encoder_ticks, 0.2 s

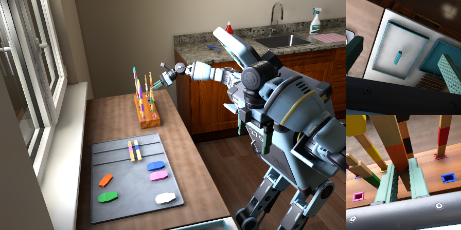R joints 133 120 -97 84 -68 44 -36, 334 -794 173, 86 -17 -49, -20 -98 -2, 17. L joints 156 49 -82 108 -50 115 -110, 353 238 386, 0 0 -100, 0 100 0, 110. Torso joints 414. Base. Camera 856 883 903, -32 -83 -47, -92 38 -6
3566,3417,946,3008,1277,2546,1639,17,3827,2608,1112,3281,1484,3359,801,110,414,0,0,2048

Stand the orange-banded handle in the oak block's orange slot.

3605,3390,891,2957,1317,2523,1570,0,3827,2609,1112,3281,1484,3360,801,110,414,0,0,2048
